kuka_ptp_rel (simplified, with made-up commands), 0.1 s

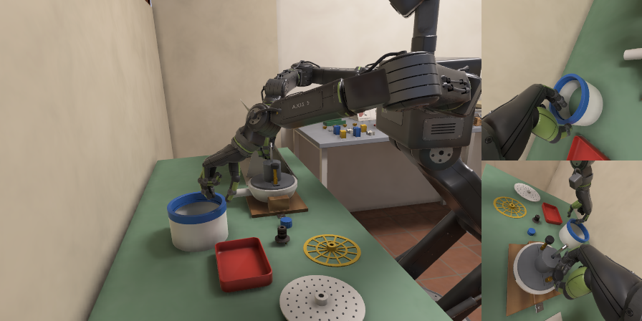R joints 97 27 -98 97 88 -48 12, 493 21 146, 0 1 -100, 50 87 1, 16, tips 13 31 124, 24 63 125, 6 62 124, -10 40 61, -21 40 55. L joints 108 49 -121 86 75 -37 22, 626 292 128, 16 19 -97, -91 40 -7, 34, tips 15 -22 124, 24 -71 125, 7 -72 125, -10 -40 66, -21 -39 60. Torso joints 393. Base. Camera 519 1033 457, 6 -95 -31, -100 -4 -7

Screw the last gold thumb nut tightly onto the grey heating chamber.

R: PTP_REL {A1 0.09, A2 -0.74, A3 0.23, A4 1.96, A5 -6.62, A6 -3.87, A7 12.73}
R: GRIP(1.7)
R: SET_middle({middle_x 0.2, middle_y -0.9, middle_z 0.6})
R: SET_ring({ring_x 0.0, ring_y 0.0, ring_z -1.8})
R: SET_little({little_x -0.8, little_y 0.7, little_z -1.6})
L: PTP_REL {A1 0.05, A2 -0.01, A3 0.01, A4 -0.03, A5 0.11, A6 -0.04, A7 -0.09}
L: GRIP(33.9)
